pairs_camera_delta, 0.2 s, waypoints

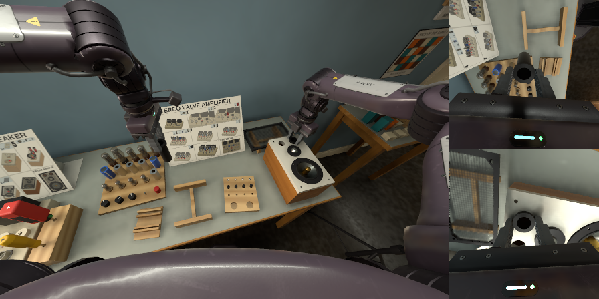R 325 -48 702, 0 61 79, 51 68 -53, 37. L -202 -23 461, 0 61 79, 5 79 -61, 37. Base. Head 0 52. Camera 1508, 0 -61 -79

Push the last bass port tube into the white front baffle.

R: position x=+0 y=+0 z=+0 rotation rx=-0.1 ry=+0.0 rz=-0.2 grip=+15 | L: position x=+0 y=+0 z=+0 grip=-37 | head pan=-0.2 tilt=-0.1
